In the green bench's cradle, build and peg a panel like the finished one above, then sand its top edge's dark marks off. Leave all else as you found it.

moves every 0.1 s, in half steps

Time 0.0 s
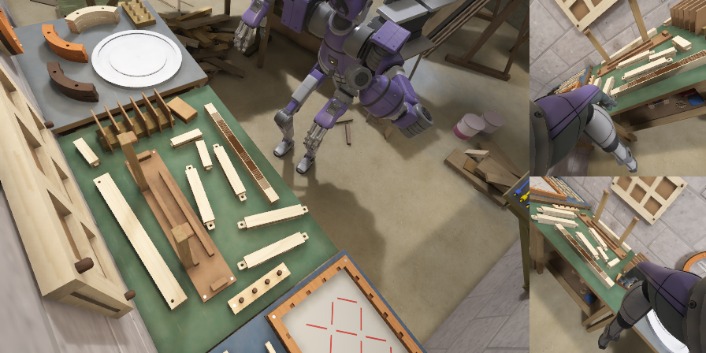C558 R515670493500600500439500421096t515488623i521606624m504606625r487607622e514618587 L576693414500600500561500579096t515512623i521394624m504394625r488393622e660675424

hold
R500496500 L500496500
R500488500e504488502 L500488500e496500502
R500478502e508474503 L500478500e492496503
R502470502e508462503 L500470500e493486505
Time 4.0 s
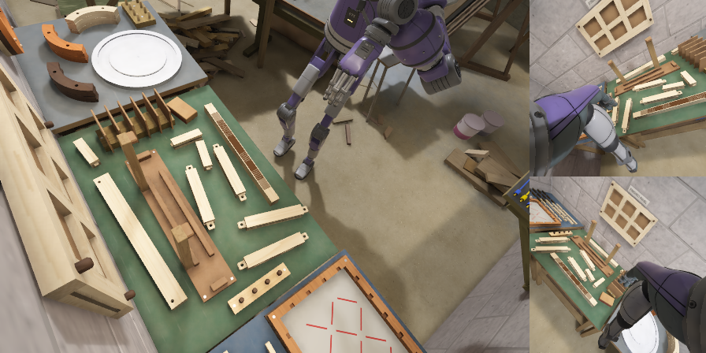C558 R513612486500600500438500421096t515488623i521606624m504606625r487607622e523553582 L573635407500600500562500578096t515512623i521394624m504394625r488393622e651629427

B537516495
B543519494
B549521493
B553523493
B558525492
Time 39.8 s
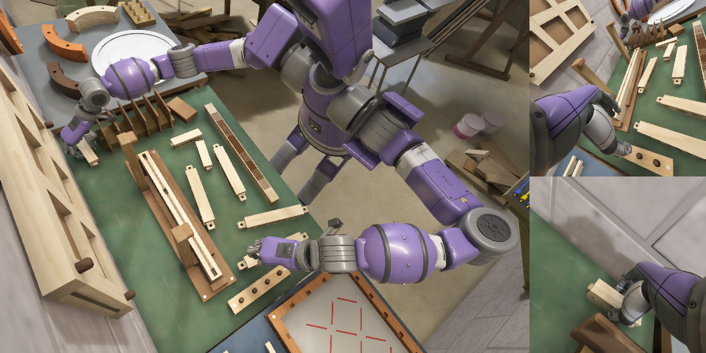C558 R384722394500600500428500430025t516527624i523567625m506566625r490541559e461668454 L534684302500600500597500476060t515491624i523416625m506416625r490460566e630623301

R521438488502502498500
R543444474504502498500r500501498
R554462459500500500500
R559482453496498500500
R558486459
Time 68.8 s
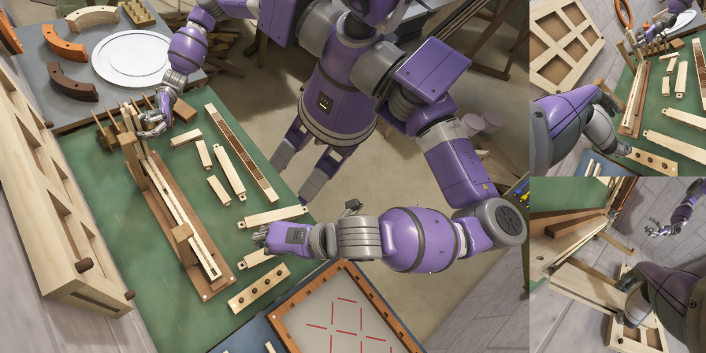C558 R435681389425500434566488426028t500527622i524569626m506570626r490543556e481637492 L534660302499600500597501475060t515491624i523416625m506416625r490460566e630618304

Rt500499500i499502500m499502500
Rt500499500i500502500m500502500
Rm500502500
Rt500499499
Ri500499500
Rm500498500
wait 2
Rt506495502i500504500m500502500r500498504
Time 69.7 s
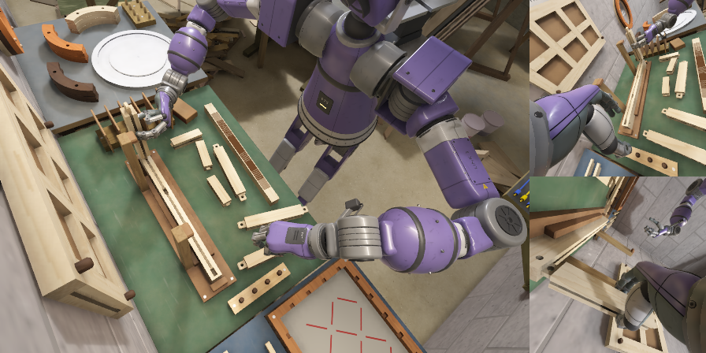C558 R435680389425499433566488426032t500524621i524570626m506572626r490543556e481637492 L534660302499600500597501475060t515491624i523416625m506416625r490460566e630618304

Rt510495503m501503499r500497506
Rt512496503r500498507
Rt509498502r500499506
Rm500499500r500500504
Rt503500500m500499500
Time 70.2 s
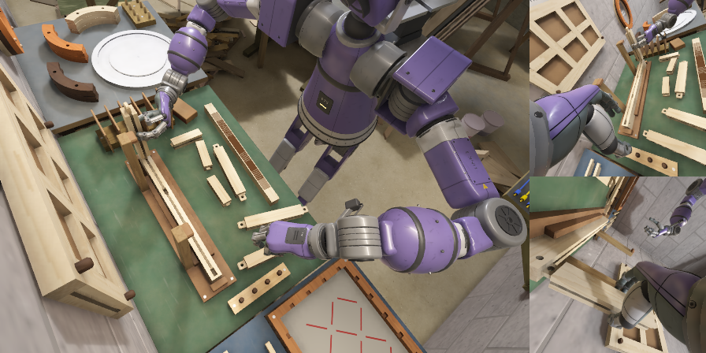C558 R435681389425499433566488426041t513519624i524574626m506575625r490540565e481637492 L534660302499600500597501475060t515491624i523416625m506416625r490460566e630618304

Rr500500501
Rr500500501
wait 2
R502490500506506503500t501498500i500502499m500502500
R502482500511512507500
R502478500513512509500i500502500
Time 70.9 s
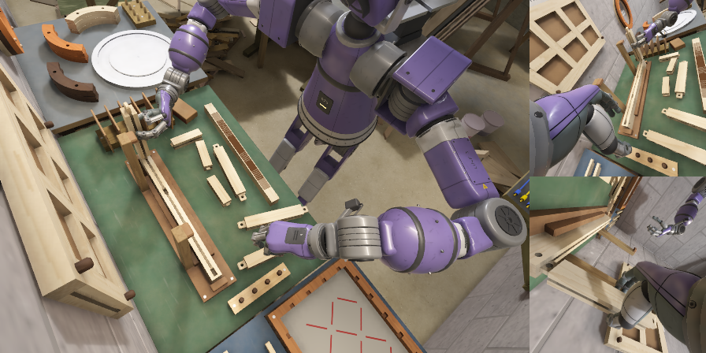C558 R435679389423500437563492423043t515518624i524576625m506576625r490540566e481636494 L534660302499600500597501475060t515491624i523416625m506416625r490460566e630618304

R504480500511512507500
R502488500508508505500
hold
hold
Rt500503500i500497500m500497500
Rt500505500i500494500m500495500
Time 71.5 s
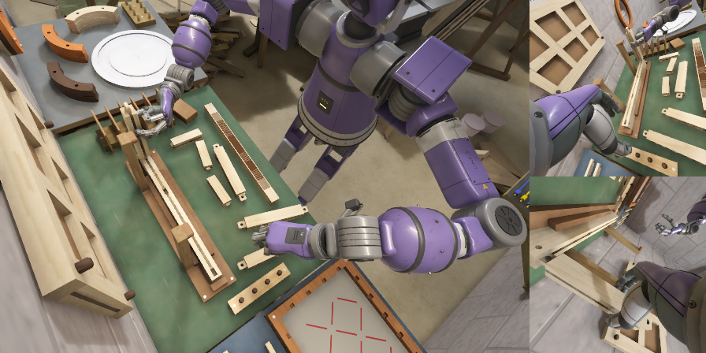C558 R435676389419501441559500419043t515518624i524576626m506576625r490540566e482634496 L534660302499600500597501475060t515491624i523416625m506416625r490460566e630618304

Rm500495500
Rt500504500i500494500m500495500
Rt500504500i500494500m500495500
Ri500497500m500495500
Rt500508499i499496499m500497499
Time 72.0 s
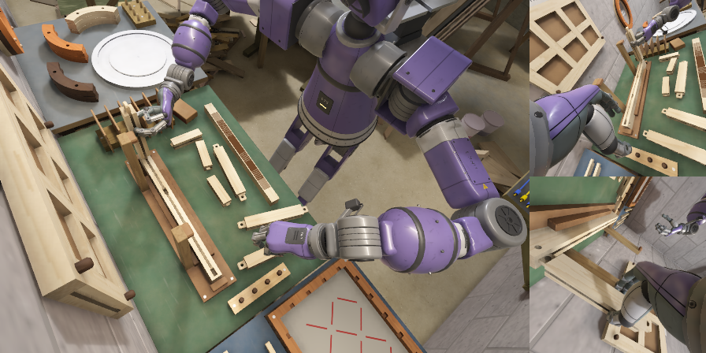C558 R435676389419501441559499419032t515522625i524569626m506569626r490540566e482634496 L534660302499600500597501475060t515491624i523416625m506416625r490460566e630618304

Rt502526492i498487496m499489495r500500497
Rt504541482i497479492m499482491
Rt505544479i497477491m499480490r500500497
Rt505544479i497476491m499478490r500500497
hold
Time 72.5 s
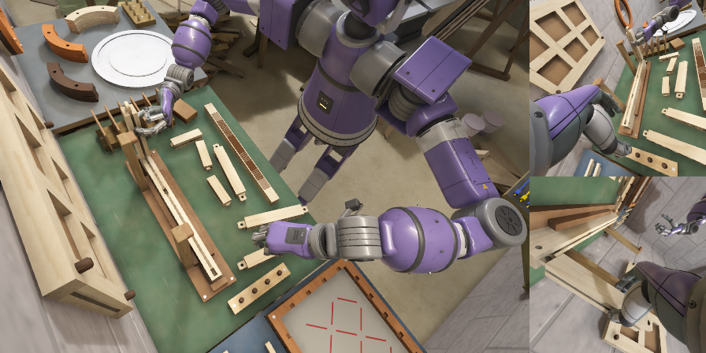C558 R435676389419501441559500419027t515526624i523568625m506568625r490540562e482633496 L534660302499600500597501475060t515491624i523416625m506416625r490460566e630618304

Rr500500497
Rr500501497
hold
Rr500501497
hold
hold
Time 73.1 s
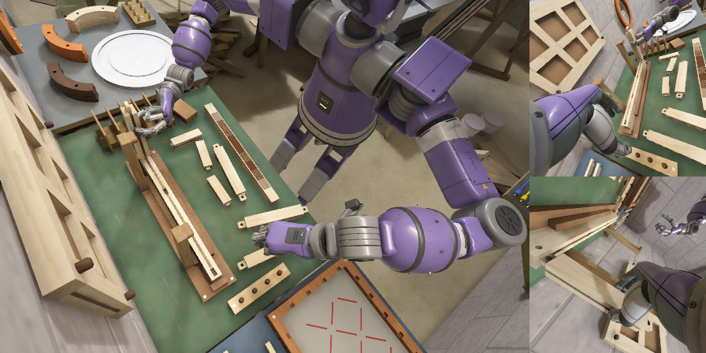C558 R435676389419501441559500419027t515526624i523568625m506568625r490542557e482634496 L534660302499600500597501475060t515491624i523416625m506416625r490460566e630618304

R500498498r500501499
hold
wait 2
R502508500
R502518500
R502528502500500500500
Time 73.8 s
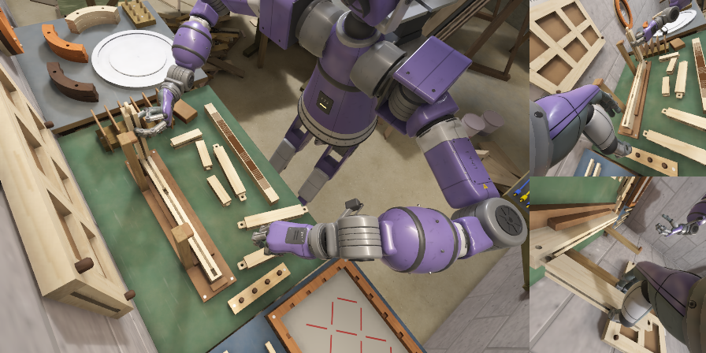C558 R435676389419500441559499419027t514526624i523568625m505568625r490543556e482635495 L534660302499600500597501475060t515491624i523416625m506416625r490460566e630618304

R504536504
R502536504
R502534504504502500500
R502526504
hold
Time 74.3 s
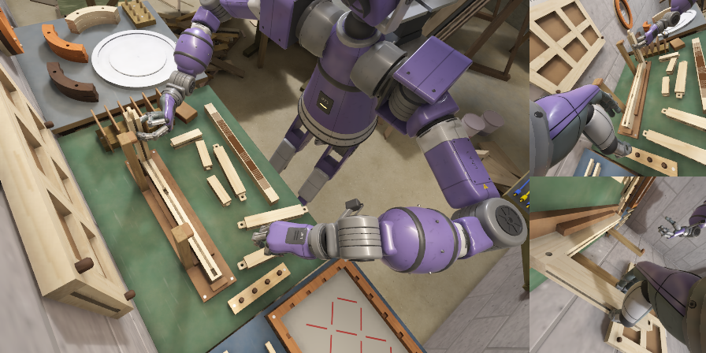C558 R435681389419498442558499419027t513526624i523568625m505568625r490543556e484639494 L534660302499600500597501475060t515491624i523416625m506416625r490460566e630618304

hold
R500510502 L501526508500512498500t500498500i500503500m500503500
R500502500t506533487i499481494m500483493 L506554517502526496500t500495500i500505500m500505500
R500502500t502512497i500493498m500494498 L510574523505532494500m500505500
Rt499500500i500501500m500501500 L514578525503534494500t500496500i500504500
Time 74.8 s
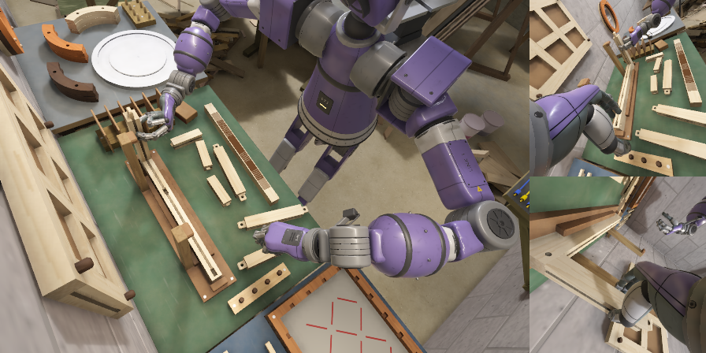C558 R435681389419499442558500419028t514525624i523568625m505568625r490543556e483638494 L536670305502600502592499461052t515487624i523420625m506420625r490460566e628622304

Rt499499500i499501500 L515578528502536498500t501490499i500505500m500505499r500499499
Rt499499500i499502500m500502500 L515574530502536500500t500499500i500501500m500501500r500499500
Rt500499500i500502500m500502500 L517570530500536502500t500491499i500505500m500505499r500500499
Rt500494500i500505500m500505500r500499501 L515566528498536502500t499503500i500499500m500498500r500500501
Rt502490500i501509500m500509500r500499505 L516568526498538502500
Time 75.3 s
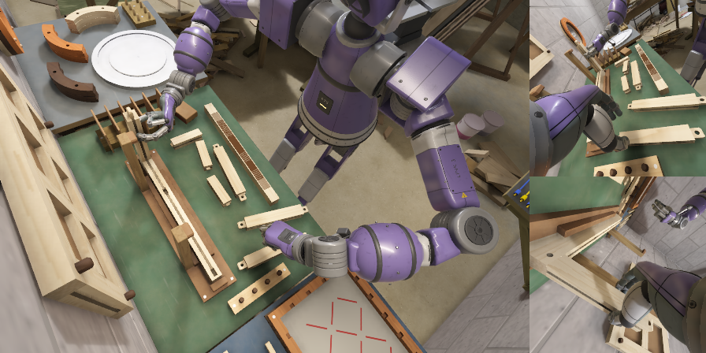C558 R435681389419500442558500419036t513522624i523572625m505572625r490542556e483638494 L540690313503600501573499432040t515480624i523425625m506424624r490460565e626630306

Rt502493500i501507500m501507500r500498506 L516568524498538504500m500497501
Rt502497500i501502500m501502500r500498506 L516572522500536504500
Rt501501500r500499505 L514574519500534502500
L511568513500526502500e478524504
R504500502r500500502 L507556509500518502500
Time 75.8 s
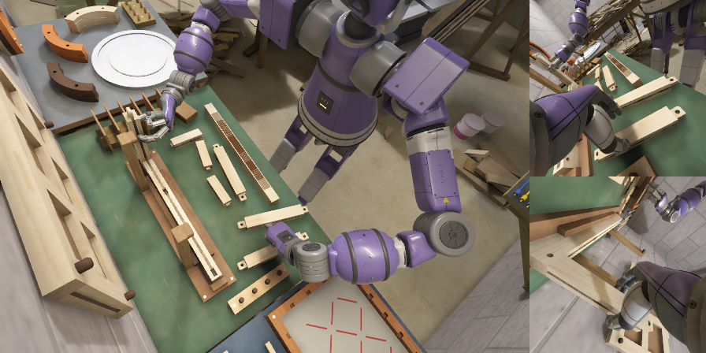C558 R435681389419500442558500419047t515516624i524578625m506578625r490540565e483638494 L544709318500600500549500413047t515484624i523422625m506421625r490459566e621638307

R523500516r500500501 L502532504
R541500530500500498500r500500501
R548508529503502490500e512476525 L500500500498500500500
R541518518506504480500
R526528500509506471500
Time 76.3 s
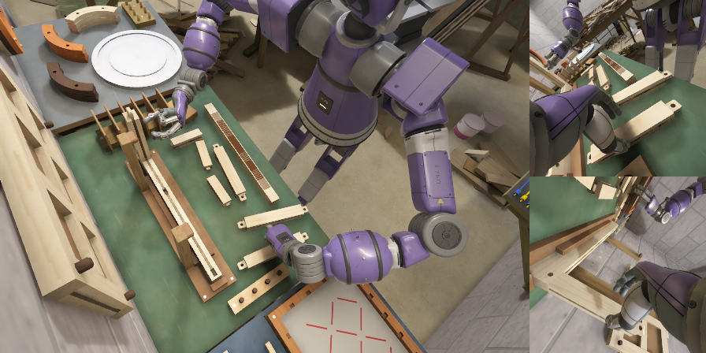C558 R445683394418508443557498418046t515516624i524577625m506577625r490540566e485633499 L544713319500600500545500411047t515484624i523422625m506421625r490459566e620640308

R517536490509506467500 L500498498
R512542483511506465500
R510540483511506465500
R508538483511506465500
R508534483511506465500
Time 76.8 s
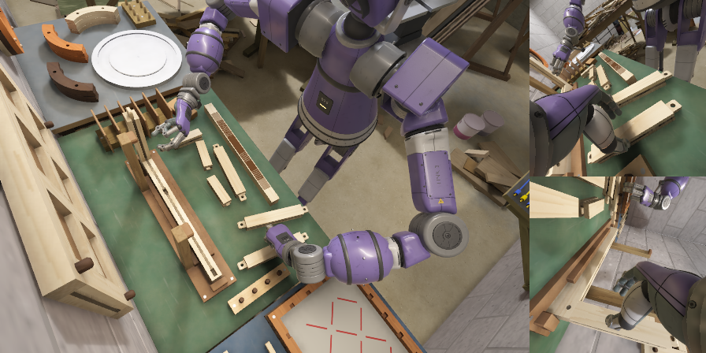C558 R448695391422539451549489414046t515516624i524577625m506577625r490540566e488641498 L544713319500600499545500411047t515484624i523422625m506421625r490459566e620640308

R508528481511506465500
R506526480511506465500
R499522486513508465500
R499518490515508465500
R499510494515508465500
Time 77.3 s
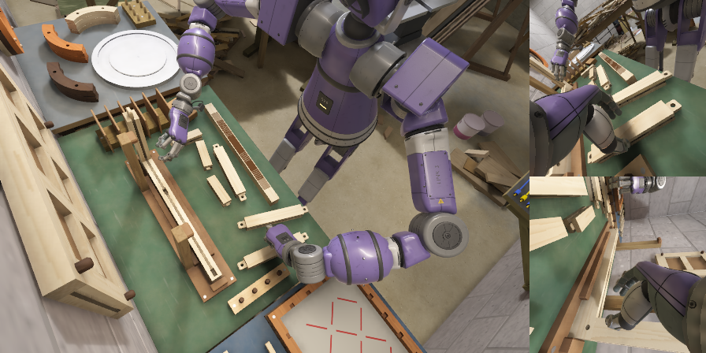C558 R450702387436566461540485409046t515516624i524577625m506577625r490540566e478634490 L544713319500600499545500411047t515484624i523422625m506421625r490459566e620640308

R498504496515508465500
R496498500515510465500
R495492506515512467500
R495486514513512467500
R496478522513514467500
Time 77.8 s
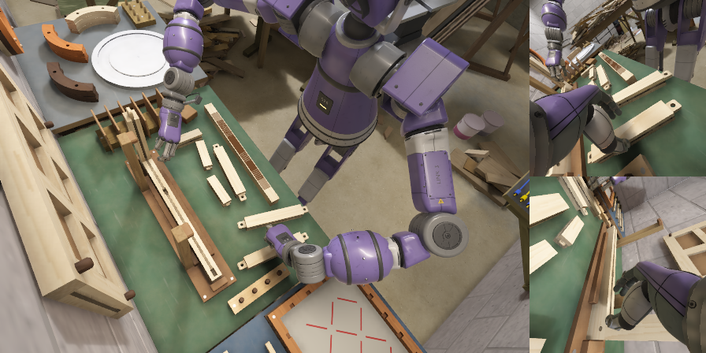C558 R449702388457587477527488404046t515516624i524577625m506577625r490540566e470622484 L544713319500600499545500411047t515484624i523422625m506421625r490459566e620640308

R495470534513518469500
R496466548513520469500
R498460564511520471500
R499456576509522471500
R500456580509522471500
